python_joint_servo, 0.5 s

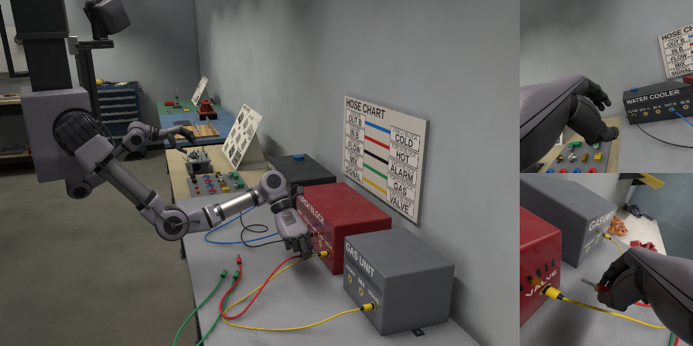R joints 31 16 73 -24 -93 91, 566 -517 99, 21 -5 -98, -14 -99 2, 11, tips 15 34 124, 22 59 125, 5 60 124, -12 43 55, -28 40 50. L joints -5 22 140 18 -55 30, 492 259 259, 58 -35 -73, -80 -12 -58, 41, tips 15 -19 124, 23 -75 125, 5 -74 125, -13 -75 122, -34 -75 109. Torso joints 504. Base. Camera -48 -1449 726, 43 84 -32, 88 -46 -3
right.servo_j([0.537, 0.284, 1.271, -0.423, -1.631, 1.588])
right.gripper.move(0.011)
right.move_thumb(0.015, 0.034, 0.124)
right.move_index(0.022, 0.059, 0.125)
right.move_middle(0.005, 0.060, 0.124)
right.move_ring(-0.012, 0.043, 0.055)
right.move_little(-0.028, 0.040, 0.050)
left.servo_j([-0.087, 0.378, 2.444, 0.309, -0.964, 0.522])
left.gripper.move(0.041)
left.move_thumb(0.015, -0.019, 0.124)
left.move_index(0.023, -0.075, 0.125)
left.move_middle(0.005, -0.074, 0.125)
left.move_ring(-0.013, -0.075, 0.122)
left.move_little(-0.034, -0.075, 0.109)
torso.move(0.504)
base.move(0.000, 0.000, 0.000)

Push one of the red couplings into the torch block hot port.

right.servo_j([0.538, 0.284, 1.270, -0.424, -1.631, 1.588])
right.gripper.move(0.000)
right.move_thumb(0.017, 0.048, 0.119)
right.move_index(0.021, 0.050, 0.122)
right.move_middle(0.005, 0.054, 0.121)
right.move_ring(-0.012, 0.044, 0.056)
right.move_little(-0.027, 0.040, 0.051)
left.servo_j([-0.087, 0.379, 2.444, 0.310, -0.964, 0.522])
left.move_index(0.023, -0.074, 0.126)
left.move_middle(0.005, -0.075, 0.126)
left.move_ring(-0.014, -0.075, 0.122)
base.move(0.042, 0.136, 0.000)
